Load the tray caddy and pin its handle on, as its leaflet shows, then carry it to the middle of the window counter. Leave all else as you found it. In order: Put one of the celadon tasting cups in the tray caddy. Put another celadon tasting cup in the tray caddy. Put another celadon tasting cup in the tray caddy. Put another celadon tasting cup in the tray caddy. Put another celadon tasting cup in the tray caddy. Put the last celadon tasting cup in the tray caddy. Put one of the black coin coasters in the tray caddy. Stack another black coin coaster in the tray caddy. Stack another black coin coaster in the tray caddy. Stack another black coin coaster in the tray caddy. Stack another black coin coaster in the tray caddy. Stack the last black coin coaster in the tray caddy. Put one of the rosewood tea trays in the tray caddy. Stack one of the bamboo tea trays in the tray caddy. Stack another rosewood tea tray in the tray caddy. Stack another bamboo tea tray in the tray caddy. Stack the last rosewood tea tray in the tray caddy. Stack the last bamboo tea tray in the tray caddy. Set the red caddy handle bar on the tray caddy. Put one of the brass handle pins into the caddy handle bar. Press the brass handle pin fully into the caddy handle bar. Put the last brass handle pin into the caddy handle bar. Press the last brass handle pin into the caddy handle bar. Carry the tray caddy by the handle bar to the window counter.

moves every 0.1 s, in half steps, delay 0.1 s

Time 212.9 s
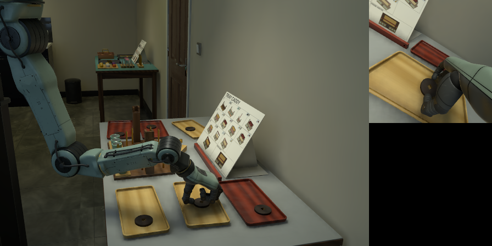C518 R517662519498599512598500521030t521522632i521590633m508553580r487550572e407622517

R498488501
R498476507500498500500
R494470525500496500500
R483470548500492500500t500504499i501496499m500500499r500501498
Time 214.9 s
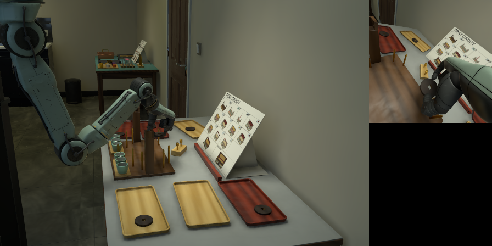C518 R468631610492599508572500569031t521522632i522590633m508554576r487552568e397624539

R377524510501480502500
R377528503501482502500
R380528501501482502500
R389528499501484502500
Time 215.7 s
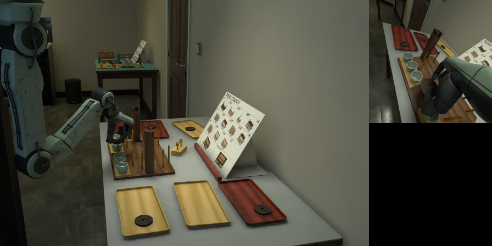C518 R429642612490599507556500583031t521522632i522590633m508554576r487552568e374627521

hold
hold
R500504497506502505500
R502510496509502508500
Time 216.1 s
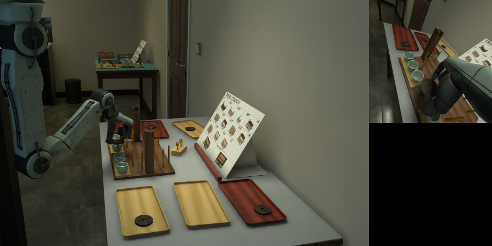C518 R428642612489599509557499582031t521522632i522590633m508554576r487552568e374627520

R502516496508502507500
R502522499
R500532500500500500500
R500540500
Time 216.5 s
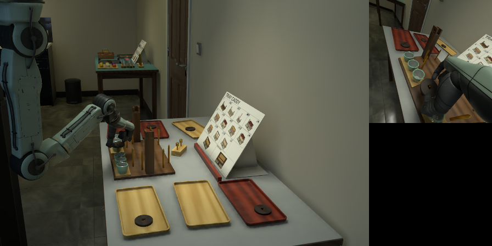C518 R429648612485598512557499582031t521522632i522590633m508554576r487552568e372627518

R500546500
R500550500
R500542500
R499528498
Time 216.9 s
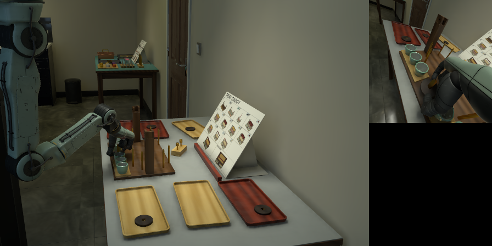C518 R429658612485598512557499582031t521522632i522590633m508554576r487552568e369626515

R500514500
hold
hold
Rt500504499i500497499
R500498500t500501500i500499500
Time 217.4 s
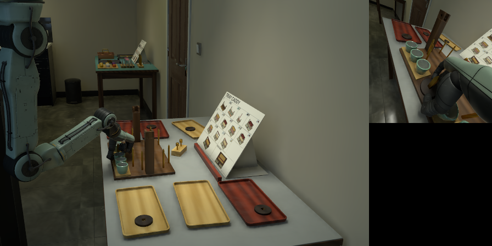C518 R429660612486598512557499582031t521522632i522590633m508554576r487552568e369626515

Rt500500501i500500501
R500492500t500499502i500501502
R500462500t499498503i499501503
R504428499i499502503m500499503r500499503
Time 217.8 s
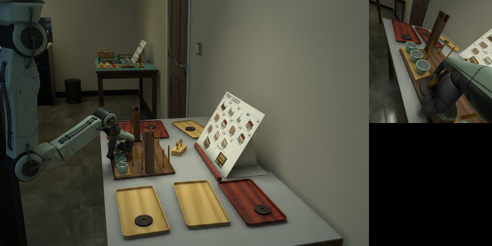C518 R429656612486598512557498582032t521521634i521591635m508554576r487552568e369626515

R524408495500506500500t498498502i499502502m500498508r500499506
R548404487498512501500t499498501m500498509r500499506
R577422479498518501500m500499509r500499507
R602448473497524500500t501499500i500501500m500500506r500499506
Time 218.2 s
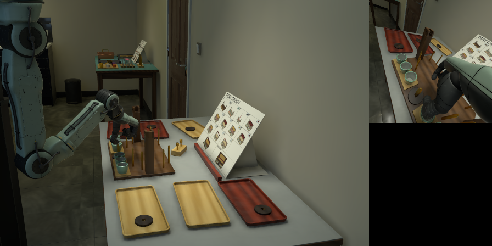C518 R439637609487598513564498577034t520519636i520593637m508552585r487550574e378627524

R611462468497526500500r500498505
R614466469497526500500
R614466469497528500500
R613468467497528500500m500500501
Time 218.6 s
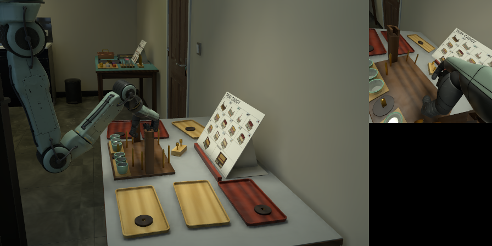C518 R464629602489598515578499562035t521519636i520594637m508552589r487548579e392625534

R613474460497528500500
R611480454497530500500
R606490445498530497500
R602500433498530497500
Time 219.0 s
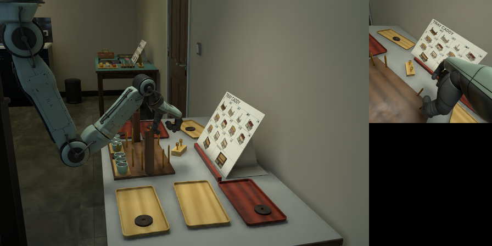C518 R488624592492598515590500544035t521519636i520594637m508552590r487548579e406621537

R596510425497530500500
R590518417497530500500
R585524413498528497500
R582528413498528497500
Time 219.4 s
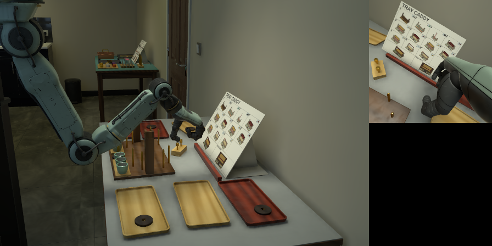C518 R509628574495599516597501523035t521519636i520594637m508552590r487548579e414619534

R581528411498528497500
R581526411496528498500
R582528413496530498500
R582528413498530497500
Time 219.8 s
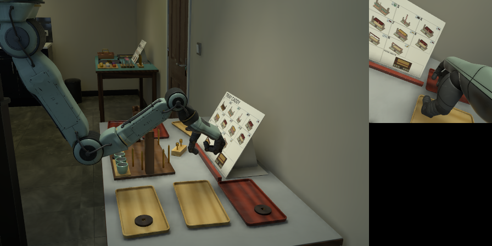C518 R527634555498599515600501502035t521519636i520594637m508552590r487548579e422616530

R581528411498528497500
R579528412499528498500
R581528411496528498500
R581526411496528498500
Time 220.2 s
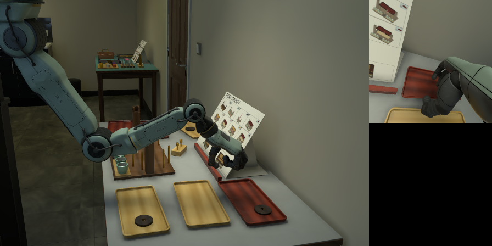C518 R545640536501599514598501481035t521519636i520594637m508552590r487548579e432610526

R579526412498530497500
R579528412498530497500
R574526419496526498500
R565522431496522498500
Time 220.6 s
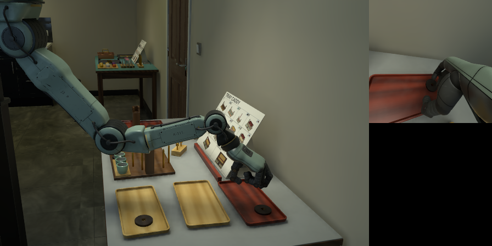C518 R563646517504599513592501461035t521519636i520594637m508552590r487548579e445600521

R544526452498516497500
R522530476498510497500
R507522490
hold
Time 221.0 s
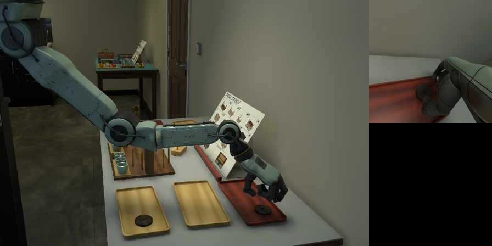C518 R569651510505599511589500454035t521519636i520594637m508552590r487548579e451594519

hold
hold
R500532503500498500500
R501558504500496500500
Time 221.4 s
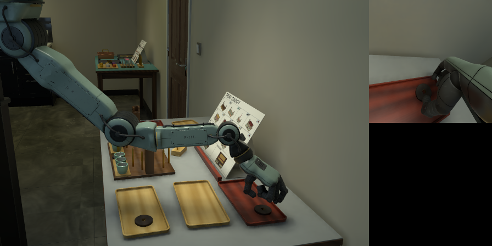C518 R569654510506599511589500454035t521519636i520594637m508552590r487548579e451595519

R500552503
R500530500499498498500
R499514498
hold
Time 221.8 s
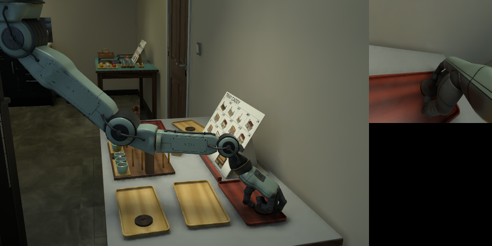C518 R569662510506599511590500456035t521519635i520594637m508552590r487548579e451594519

Rt501503494i501497494
Rt501505493i501495493
Ri501497496
Rt499500503i500499503m500500499
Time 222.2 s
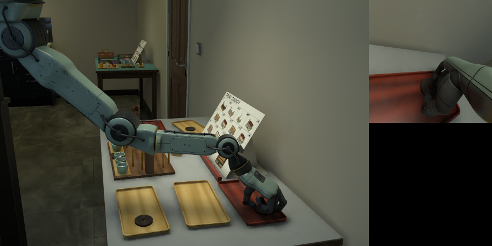C518 R569662510506599511590499456030t522522629i522591631m508552590r487548579e451594519

Rt499502504i500497503m500500497r500501497
Rt499501504m500499496r500500496
Rt500503498i500497498m500500496
Rt500503498m500500496r500500497
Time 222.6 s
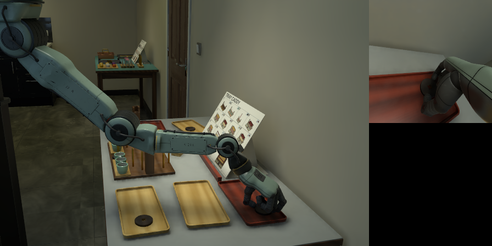C518 R569661510506599511590499456029t521522633i521590634m508552586r487548576e451594519

Rm500500496r500500497
Rr500501497
Rm500501497
R498496501
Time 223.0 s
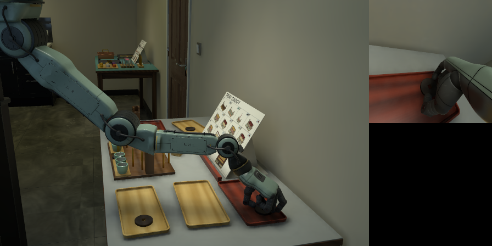C518 R569662510506599511590499456029t521522632i521590632m508552582r487549573e451594519

R500484503
R493474510500498500500t501504499i501496499r500501499
R478472524500492500500m500500498r500501498
R462474539500486500500t501505499i501495499m500501497r500501497
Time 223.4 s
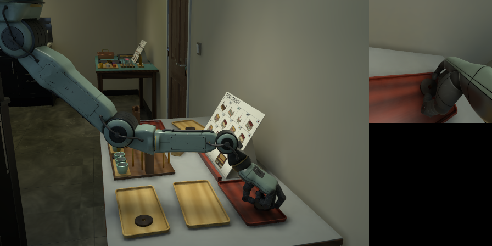C518 R567657513506599511591499458030t521522632i522590633m508553580r487550571e448598520

R448476557501482502500r500501497
R439478569501480502500m500501498
R431474578500476500500m500500498r500501498
R423472584501474502500
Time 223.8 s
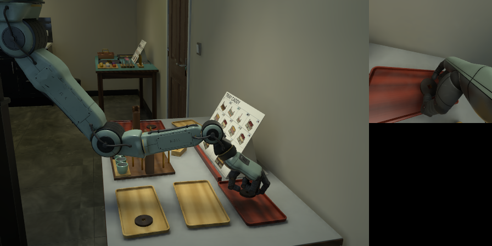C518 R553652527505599511596498472030t522522632i522590633m508554577r487551568e435609524

R421470585501472502500
R422470586501472502500
R421472588501472504500
R421472588501472504500
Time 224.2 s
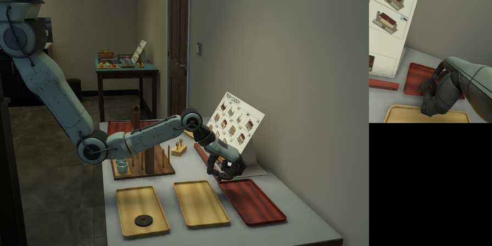C518 R535645546502599512600499493030t522522632i522590633m508554576r487552568e422616528

R421470585501472502500
R421470585501472502500
R422470586502472503500
R421470588502472503500
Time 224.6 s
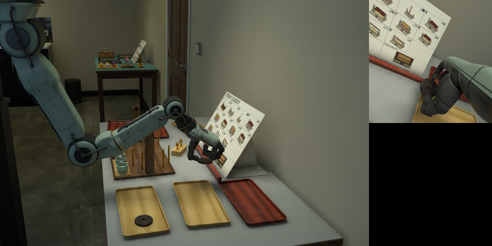C518 R518638565500599512599499514030t522522632i522590633m508554576r487552568e413620532

R421472588501472502500
R421472585500472503500
R417474583500472503500
R410478580501472502500
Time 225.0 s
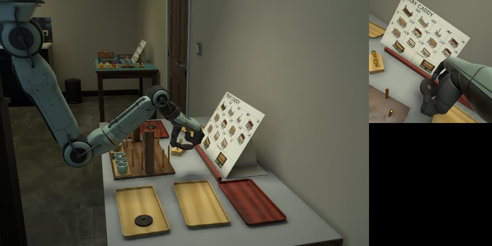C518 R499632584497599511594499534030t522522632i522590633m508554576r487552568e406622536

R404488572502470503500
R400496563502470503500
R394504555501470502500
R389512546501470502500
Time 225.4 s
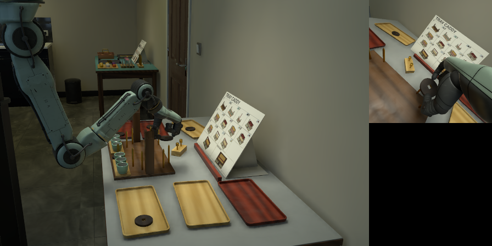C518 R477631598495599510584499554030t522522632i522590633m508554576r487552568e396624536

R386518538501472502500
R385522534501472502500
R387524533500472503500
R389524532501472504500
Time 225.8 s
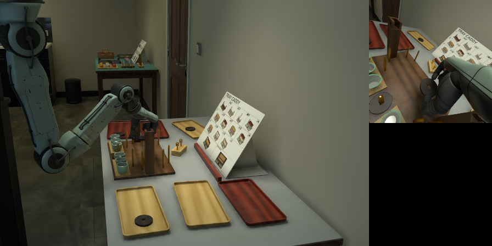C518 R451635606493599508571499570030t522522632i522590633m508554576r487552568e383626529

R390522530502472503500
R401522528501476502500
R429524519501484502500
R458524511501490502500
